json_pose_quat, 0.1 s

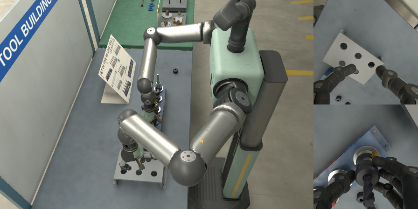R 426 14 145, 0 1 -100, 61 79 1, 36, tips 0 -25 145, 23 19 146, 0 29 147, -23 16 145. L 453 351 315, 1 0 -100, 85 52 1, 32, tips 0 26 145, 23 -103 129, 0 -24 146, -23 -102 129. Base. Camera 259 891 1346, 9 -65 -75, -99 -9 -5
{"right": {"position": [0.426, 0.014, 0.145], "rotation": [0.004, -0.321, -0.947, -0.006], "gripper": 0.036, "thumb": [0.000, -0.025, 0.145], "index": [0.023, 0.019, 0.146], "middle": [0.000, 0.029, 0.147], "ring": [-0.023, 0.016, 0.145]}, "left": {"position": [0.453, 0.351, 0.315], "rotation": [0.004, 0.489, 0.872, 0.001], "gripper": 0.032, "thumb": [0.000, 0.026, 0.145], "index": [0.023, -0.103, 0.129], "middle": [0.000, -0.024, 0.146], "ring": [-0.023, -0.102, 0.129]}, "base": [0.000, 0.000, 0.000]}

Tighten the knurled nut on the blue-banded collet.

{"right": {"position": [0.425, 0.015, 0.145], "rotation": [0.002, -0.099, -0.995, -0.007], "gripper": 0.045, "thumb": [0.000, -0.031, 0.145], "index": [0.023, 0.026, 0.146], "middle": [0.000, 0.035, 0.147], "ring": [-0.023, 0.024, 0.146]}, "left": {"index": [0.023, -0.103, 0.128]}}
